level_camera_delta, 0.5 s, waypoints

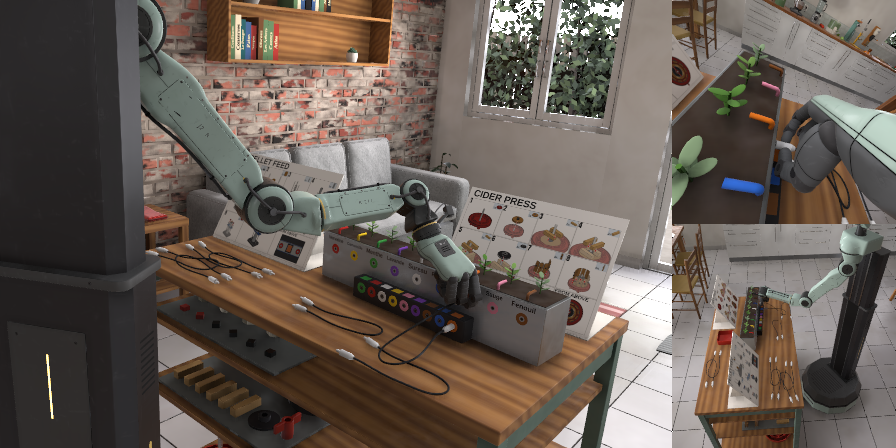R 300 535 1260, 17 98 10, 50 0 -86, 0, tips 20 43 128, 26 68 130, 8 54 76, -14 51 68. Base. Camera 1468, 2 28 96, 100 -5 0

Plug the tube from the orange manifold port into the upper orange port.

R512498513500513500500t505518491i501483490m500500500r500500500 B500500500
